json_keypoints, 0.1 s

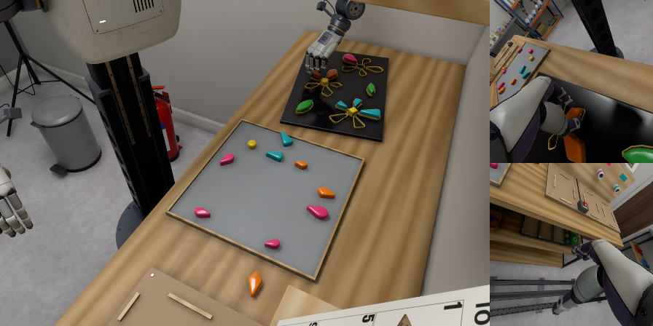R 190 -370 85, 0 0 -100, 100 0 0, 96, tips 15 -12 123, 21 106 124, 4 106 125, -13 107 122, -28 104 102. L 152 575 40, 0 1 -100, 0 100 1, 10, tips 15 -28 124, 15 -61 126, 7 -45 62, -10 -43 56, -22 -42 51. Base. Camera 876 -247 724, -56 40 -73, 60 80 -2
{"right": {"points": [190.1, -369.8, 205.1, 132.1, -369.8, 85.1, 248.1, -369.8, 85.1], "thumb": [14.9, -12.0, 123.1], "index": [21.1, 105.7, 124.2], "middle": [4.0, 106.3, 125.3], "ring": [-12.5, 106.7, 121.6], "little": [-28.1, 104.4, 102.2]}, "left": {"points": [152.8, 573.7, 160.0, 152.3, 590.4, 40.2, 152.3, 560.3, 39.8], "thumb": [15.1, -28.3, 124.4], "index": [15.4, -61.4, 125.5], "middle": [6.7, -45.5, 62.4], "ring": [-10.2, -43.1, 56.1], "little": [-22.0, -42.1, 50.5]}, "base": [0.0, 0.0, 0.000]}

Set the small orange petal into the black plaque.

{"right": {"points": [190.0, -369.8, 205.1, 132.0, -369.8, 85.1, 248.0, -369.8, 85.2]}, "left": {"points": [152.7, 573.6, 154.0, 152.3, 585.4, 34.1, 152.3, 565.4, 33.9], "thumb": [16.2, -38.0, 121.7], "index": [17.3, -52.4, 122.7], "middle": [6.7, -45.6, 62.6], "ring": [-10.3, -43.3, 56.1], "little": [-21.4, -41.7, 50.9]}, "base": [-0.1, 0.2, 0.000]}
